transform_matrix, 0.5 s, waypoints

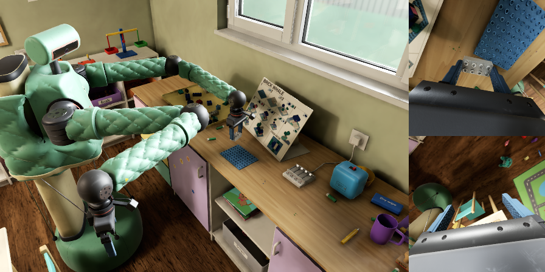R 258 -764 956, 0 0 -100, 0 -100 0, 110. L 862 -155 797, 0 0 -100, -82 -57 0, 62. Camera 420 -1374 1712, 18 79 -58, 97 -24 -3
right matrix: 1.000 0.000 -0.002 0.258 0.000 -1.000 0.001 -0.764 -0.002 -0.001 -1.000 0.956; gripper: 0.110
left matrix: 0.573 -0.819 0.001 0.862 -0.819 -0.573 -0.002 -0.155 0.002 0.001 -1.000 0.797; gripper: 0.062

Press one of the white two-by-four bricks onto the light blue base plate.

right matrix: 1.000 0.000 -0.002 0.260 0.000 -1.000 0.002 -0.764 -0.002 -0.002 -1.000 0.958
left matrix: 0.384 -0.923 0.003 0.853 -0.923 -0.384 0.001 -0.259 0.000 -0.003 -1.000 0.780; gripper: 0.053
